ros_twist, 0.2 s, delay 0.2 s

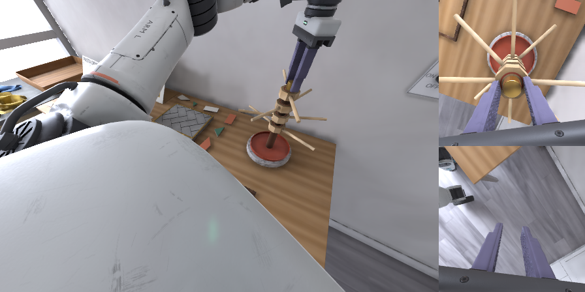R 470 -235 363, 0 0 -100, 93 -37 0, 32. L 581 290 329, 0 0 -100, 59 81 0, 40. Base. Head 53 49. Camera 117 62 557, 40 53 -75, 80 -61 0

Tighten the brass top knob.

right_twist: {linear: {x: 0.000, y: 0.000, z: 0.000}, angular: {x: 0.00, y: 0.00, z: 0.00}}
right_gripper: {position: 0.032}
left_twist: {linear: {x: 0.000, y: 0.000, z: 0.000}, angular: {x: 0.00, y: 0.00, z: 0.00}}
left_gripper: {position: 0.000}
cmd_vel: {linear: {x: 0.000, y: 0.000}, angular: {z: 0.00}}
head: {pan: 0.00, tilt: 0.00}
